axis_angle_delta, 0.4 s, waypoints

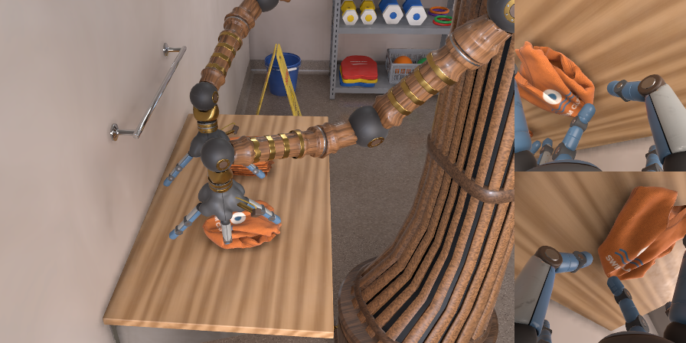R 715 -133 121, 0 17 -99, 21 96 16, 40, tips 0 -29 179, 146 0 157, 0 30 179, -146 0 157. L 727 92 123, -4 -15 -99, 9 98 -16, 33, tips 0 28 178, 143 0 160, 0 -25 177, -142 0 161. Base. Camera 891 1173 1080, -19 -80 -57, -97 25 -3

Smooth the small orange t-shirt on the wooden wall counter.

right position: 0.1 0.1 -1.1; rotation: 0.18 -0.09 0.98 7.8; gripper: 4.0; thumb: 0.0 0.0 0.0; index: 0.0 0.0 0.0; middle: 0.0 0.1 0.0; ring: 0.0 0.0 -0.1
left position: 0.2 -1.2 -1.1; rotation: -0.36 -0.08 -0.93 4.7; gripper: 4.0; thumb: 0.0 0.2 0.1; index: 0.3 0.0 -0.2; middle: 0.0 -0.5 0.2; ring: -0.4 0.0 -0.4
base: 0.0 0.0 0.0
